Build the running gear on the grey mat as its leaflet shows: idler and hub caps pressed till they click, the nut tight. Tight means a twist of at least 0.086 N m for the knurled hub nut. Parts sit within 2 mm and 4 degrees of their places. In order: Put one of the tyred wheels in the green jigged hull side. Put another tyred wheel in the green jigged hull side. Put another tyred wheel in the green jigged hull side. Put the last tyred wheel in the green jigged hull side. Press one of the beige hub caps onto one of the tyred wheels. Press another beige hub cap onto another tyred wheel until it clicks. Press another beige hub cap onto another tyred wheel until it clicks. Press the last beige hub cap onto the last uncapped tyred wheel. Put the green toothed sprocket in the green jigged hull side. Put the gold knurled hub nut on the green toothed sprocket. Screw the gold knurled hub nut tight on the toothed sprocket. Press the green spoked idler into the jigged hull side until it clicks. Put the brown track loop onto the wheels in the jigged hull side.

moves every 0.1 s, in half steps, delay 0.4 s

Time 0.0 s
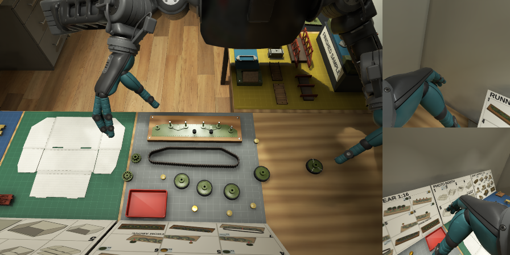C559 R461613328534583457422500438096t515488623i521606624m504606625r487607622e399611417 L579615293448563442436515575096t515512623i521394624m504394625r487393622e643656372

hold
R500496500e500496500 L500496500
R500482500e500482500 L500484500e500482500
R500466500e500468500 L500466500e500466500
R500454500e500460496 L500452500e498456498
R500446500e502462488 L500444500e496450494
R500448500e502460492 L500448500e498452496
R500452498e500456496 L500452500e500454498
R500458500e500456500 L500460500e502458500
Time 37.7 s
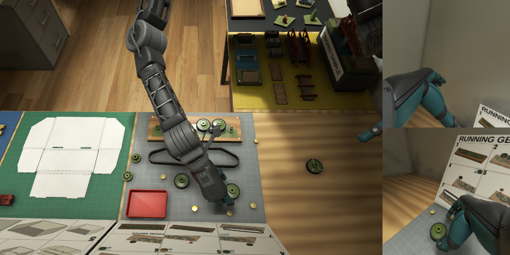C559 R518675305544589511524500403038t515510624i515583625m506544574r490541566e458628408 L579593293448563442436515575096t515512623i521394624m504394625r487393622e629622401

R502502500
R506506500
R508508502
R506508502
R506508502
R506508502
R506510502
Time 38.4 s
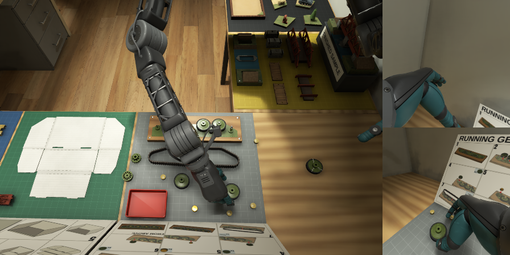C559 R518676305544589510523500403038t515510624i515583625m506544574r490541566e459629408 L579593293447563442436515575096t515512623i521394624m504394625r487393622e629622401

R506510502
R506510502
R504510500
R504510500
R504508502
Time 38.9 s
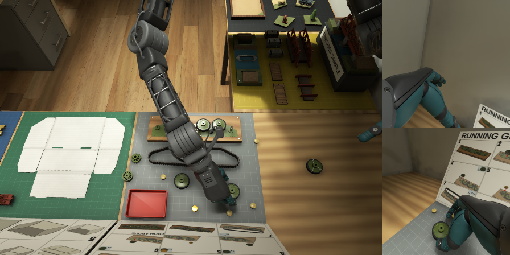C559 R520678306544589510523500403038t515510624i515583625m506544574r490541566e460629408 L579593293447563442436515575096t515512623i521394624m504394625r487393622e629622401

R504510502
R502510500
R500510500
R500510500
R500510500
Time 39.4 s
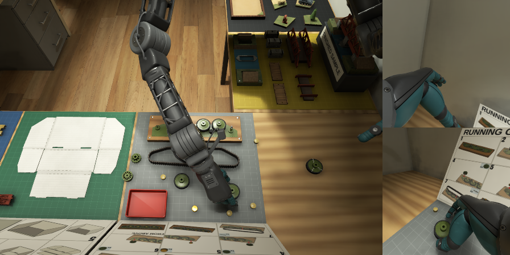C559 R521681306544589510523500403038t515510624i515583625m506544574r490541566e461630408 L579593293447563442436515575096t515512623i521394624m504394625r487393622e629622401

R500500500
hold
Ri500501500
hold
hold
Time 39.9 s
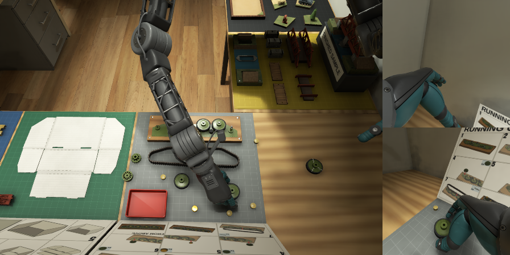C559 R521683306544589510523500403039t515510624i515582625m506544574r490541566e462631408 L578593293447563442436515575096t515512623i521394624m504394625r487393622e629622401

hold
Rt500505500i500494500
R502500500
Ri500495500
Rt500504500i500495500
R500500500t500504500
Rt500504500i500496500
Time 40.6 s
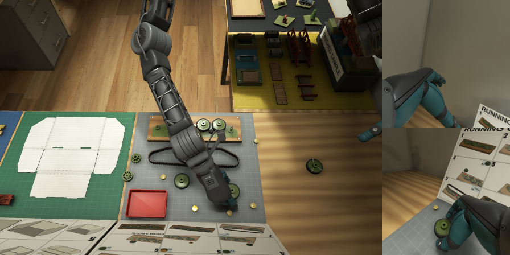C559 R521683306544589510523500403035t515512624i515580625m506544574r490541566e462631408 L579593293447563442436515575096t515512623i521394624m504394625r487393622e629622401

Rt500505500i500496500
Rt500511499i501489499m500500497r500500498
Rt501518497i502483497r500500497
Rt501517497m500500497r500500497
Rt501519497i502482496m500500497r500500497
Rm500500497r500500497
Rm500500497
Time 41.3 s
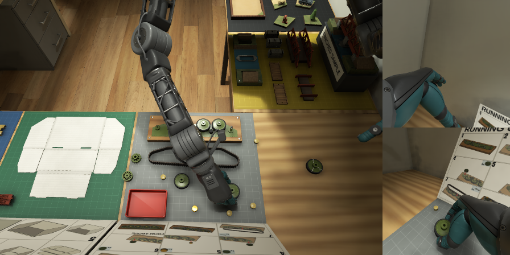C559 R521682306544589510523500403029t515515625i515575625m507544573r490541565e462631408 L579593293447563442436515575096t515512623i521394624m504394625r487393622e629622401

Rm500500497r500501497
hold
Rm500500497r500501497
hold
R500496502
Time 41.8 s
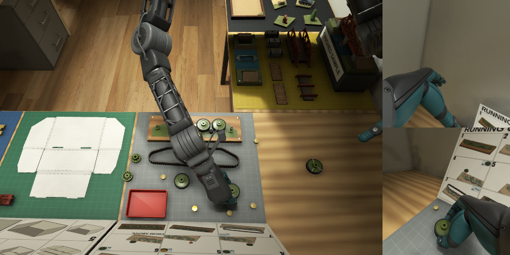C559 R521682306544589510523500403028t515516625i515574625m507544568r490541560e462631408 L579593293447563442436515575096t515512623i521394624m504394625r487393622e629622401

R496476506m500501498r500501499
R490454514
R471452541
R454466575
R441482596502500500500
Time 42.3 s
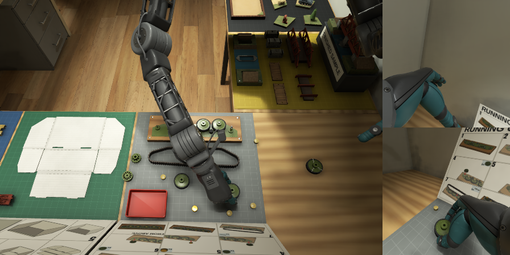C559 R521682306544589510523500403028t515516625i515574625m507544564r490542556e462631408 L579593293447563442436515575096t515512623i521394624m504394625r487393622e629622401

R441486598
R441486596502500498500
R441484596
R441486598e414474581
R441486596
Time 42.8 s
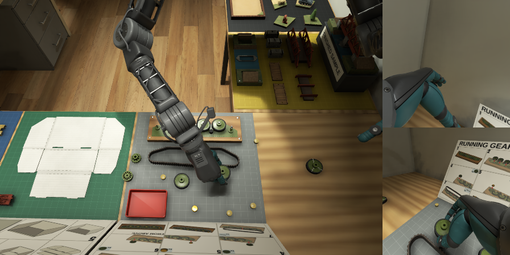C559 R512673320544589510523500403028t515516625i515574625m507545562r490543556e444633419 L578593293447563443436515575096t515512623i521394624m504394625r487393622e629622401

R439490596
R441496592
R454504573502500498500
R468506551
R485504526
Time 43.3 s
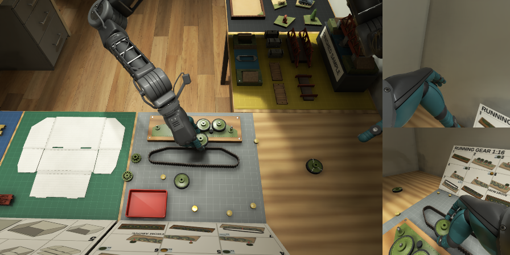C559 R497668346544590510522500403028t515516625i515574625m507545562r490543556e421629441 L579593293447563442436515575096t515512623i521394624m504394625r487393622e629622401

R494502508
hold
hold
hold
hold
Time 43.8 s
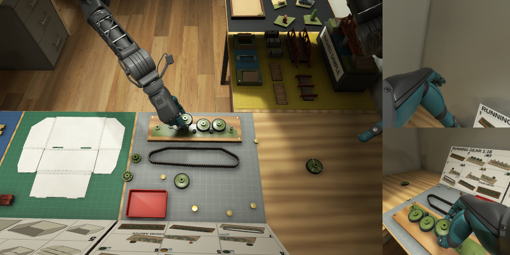C559 R486669363544589510523500403028t515516625i515574625m507545562r490543556e409619456 L579593293447563442436515575096t515512623i521394624m504394625r487393622e629622401

hold
R500502500
R502506500
R502510500
R502510500
R500510500
R500510500
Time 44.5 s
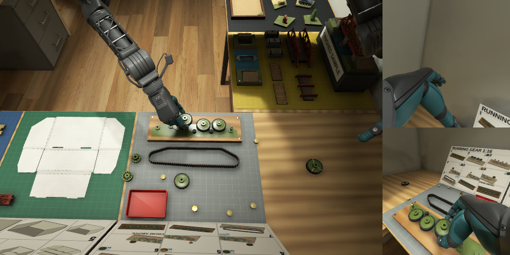C559 R486669363544589510523500403028t515516625i515574625m507545562r490543556e409619456 L579593293447563442436515575096t515512623i521394624m504394625r487393622e629622401

R500510500
R500510500
R500512500
R500512500
R500510500
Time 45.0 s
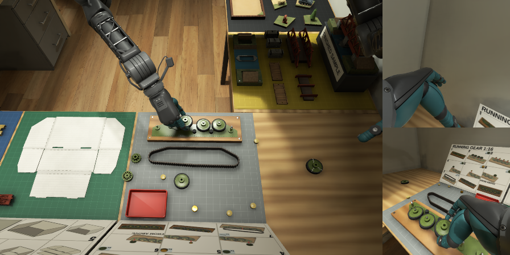C559 R486672362544589510523500403028t515516625i515574625m507545562r490543556e409620456 L579593293447563442436515575096t515512623i521394624m504394625r487393622e629622401

R500510500
R500512500
R500512500
R500510500
R500510500
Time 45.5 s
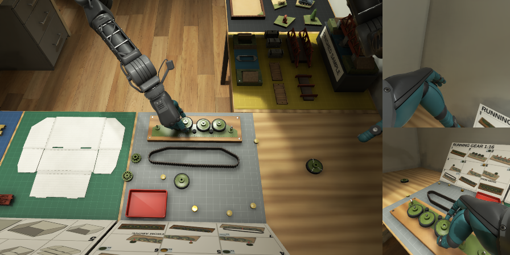C559 R486675362544589510523500403028t515516625i515574625m507545562r490543556e410621456 L579593293447563442436515575096t515512623i521394624m504394625r487393622e629622401

R500508500
R500500500
hold
hold
hold
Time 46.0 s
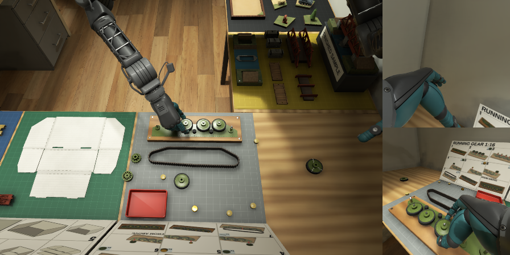C559 R486677362544589510523500403028t516516625i515574625m507545562r490543556e410622456 L579593293447563442436515575096t515512623i521394624m504394625r487393622e629622401

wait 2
Rt500517497i502484497
Rt500508499i501493499
R500500502t500499500i500501500
Rt500497500i500502500
R500500500t500496500i500504500
Rt500494500i500507500m500499504r500499503
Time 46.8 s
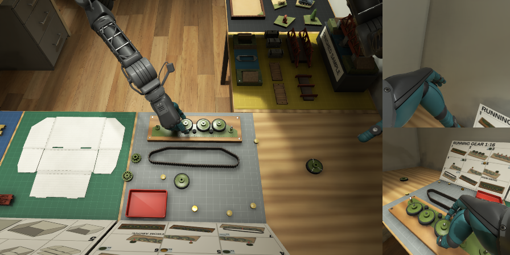C559 R486677362544589510523500403028t516516625i516574625m507545562r490543556e410622456 L579593293447563442436515575096t515512623i521394624m504394625r487393622e629622401

Rt500497500m500499506r500498506
Rm500500506r500497507
Rm500500506r500499505
Rm500500505r500500504
R500498500m500499504
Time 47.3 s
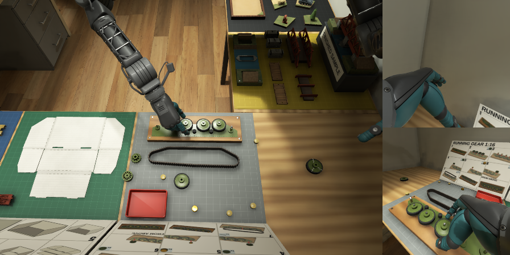C559 R486677362544589510523500403037t516510625i515581625m507544565r490542558e410622456 L579593293447563442436515575096t515512623i521394624m504394625r487393622e629622401

R500482498r500500502
R498460492
R493458468500508500500m500500501
R488474438500520500500t499500500
R485492414500526502500
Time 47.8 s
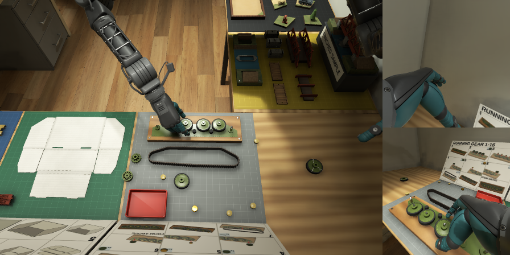C559 R486677362544589510523500403038t516510625i515583625m507543573r490541565e410622456 L579593293447563442436515575096t515512623i521394624m504394625r487393622e629622401

R485504404500530502500
R483510402500530502500
R483514402498530502500
R487516402498528502500
R491518406498526502500
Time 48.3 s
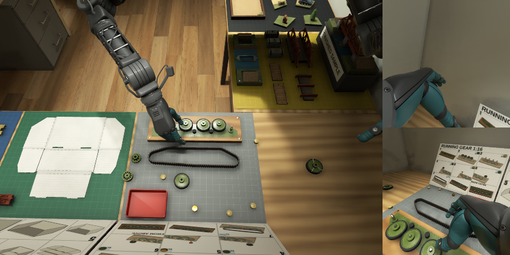C559 R484670348545589504509500400038t515510625i515583625m507543574r490540566e413624451 L579593293448563442436515575096t515512623i521394624m504394625r487393622e629622401

R494516424498518502500
R496514446500510502500
R497510470500506502500
R500504488
hold
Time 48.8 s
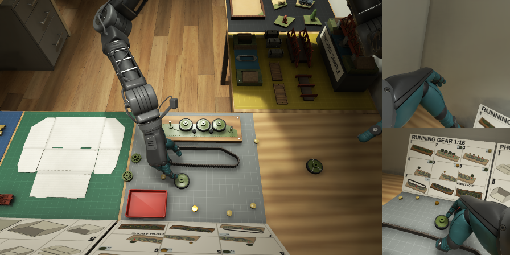C559 R480674322544589493484501401038t515510625i515583625m507543574r490540566e427633436 L579593293448563442436515575096t515512623i521394624m504394625r487393622e629622401

hold
hold
hold
R504504498500500504500
R506506496500500506500
R508506494500500506500
